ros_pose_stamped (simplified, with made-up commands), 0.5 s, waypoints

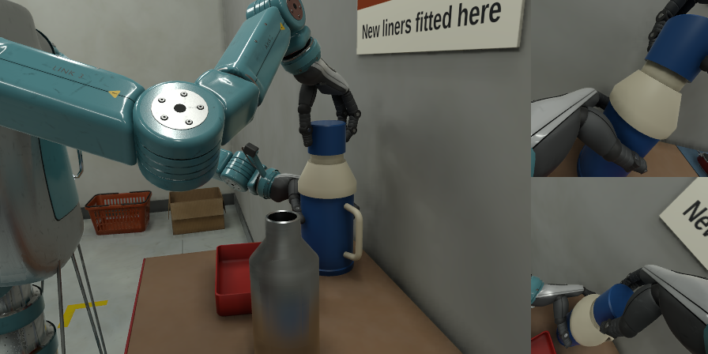R 593 -132 245, 0 0 -100, 97 26 0, 58, tips 16 10 124, 22 83 125, 4 83 125. L 597 -131 99, 9 -94 -34, -100 -10 -1, 92, tips 17 10 123, 22 -100 126, 5 -96 126. Base. Camera 299 -812 379, 25 93 -27, 96 -27 -4
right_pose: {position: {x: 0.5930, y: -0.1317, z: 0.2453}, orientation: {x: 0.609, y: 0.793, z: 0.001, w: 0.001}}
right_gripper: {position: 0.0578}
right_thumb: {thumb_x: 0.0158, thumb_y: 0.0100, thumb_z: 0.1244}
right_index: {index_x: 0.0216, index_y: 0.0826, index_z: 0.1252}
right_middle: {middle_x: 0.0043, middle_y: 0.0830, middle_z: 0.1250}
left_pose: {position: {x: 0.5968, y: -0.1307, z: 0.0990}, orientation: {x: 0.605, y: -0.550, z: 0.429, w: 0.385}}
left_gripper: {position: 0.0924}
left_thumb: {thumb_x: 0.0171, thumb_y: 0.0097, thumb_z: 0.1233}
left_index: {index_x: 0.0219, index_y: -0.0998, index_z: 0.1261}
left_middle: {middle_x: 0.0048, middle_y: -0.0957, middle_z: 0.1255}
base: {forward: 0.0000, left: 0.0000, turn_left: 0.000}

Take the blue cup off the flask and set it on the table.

right_pose: {position: {x: 0.5930, y: -0.1324, z: 0.2842}, orientation: {x: 0.609, y: 0.793, z: 0.000, w: 0.000}}
right_gripper: {position: 0.0428}
right_thumb: {thumb_x: 0.0186, thumb_y: 0.0507, thumb_z: 0.1136}
right_index: {index_x: 0.0204, index_y: 0.0549, index_z: 0.1192}
right_middle: {middle_x: 0.0049, middle_y: 0.0662, middle_z: 0.1211}
left_pose: {position: {x: 0.5968, y: -0.1307, z: 0.0971}, orientation: {x: 0.607, y: -0.549, z: 0.426, w: 0.385}}
left_gripper: {position: 0.0770}
left_thumb: {thumb_x: 0.0164, thumb_y: -0.0304, thumb_z: 0.1247}
left_index: {index_x: 0.0205, index_y: -0.0761, index_z: 0.1293}
left_middle: {middle_x: 0.0042, middle_y: -0.0801, middle_z: 0.1242}
